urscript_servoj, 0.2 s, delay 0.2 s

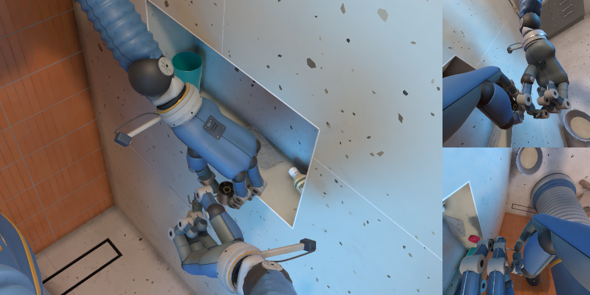R joints 118 70 22 119 -5 -29 79, 498 -223 103, 30 95 9, -22 16 -96, 0, tips 29 59 176, 33 90 179, 11 70 120, -19 65 107. L joints 123 -10 47 100 56 15 -106, 557 -255 114, 16 0 -99, -36 93 -6, 29, tips 27 -45 197, 42 -98 200, 12 -102 199, -19 -69 90. Torso joints 402. Camera 99 -708 998, 45 47 -76, 75 -66 4
servoj([2.0645, 1.2166, 0.3865, 2.0749, -0.0912, -0.5144, 1.3711]) # right
rq_move(255) # right
set_thumb([0.029, 0.059, 0.176]) # right
set_index([0.033, 0.090, 0.179]) # right
set_middle([0.011, 0.070, 0.120]) # right
set_ring([-0.019, 0.065, 0.107]) # right
servoj([2.1504, -0.1772, 0.8290, 1.7383, 0.9784, 0.2678, -1.8420]) # left
rq_move(207) # left
set_thumb([0.027, -0.045, 0.197]) # left
set_index([0.042, -0.098, 0.200]) # left
set_middle([0.012, -0.102, 0.199]) # left
set_ring([-0.019, -0.069, 0.090]) # left
set_torso([0.402])

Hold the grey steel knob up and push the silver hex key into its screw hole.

rq_move(254) # right
set_thumb([0.029, 0.062, 0.176]) # right
set_index([0.033, 0.086, 0.178]) # right
set_middle([0.011, 0.070, 0.119]) # right
set_ring([-0.019, 0.065, 0.106]) # right
servoj([2.1512, -0.1772, 0.8288, 1.7386, 0.9793, 0.2672, -1.8421]) # left
rq_move(231) # left
set_thumb([0.029, -0.070, 0.190]) # left
set_index([0.040, -0.087, 0.196]) # left
set_middle([0.011, -0.091, 0.195]) # left
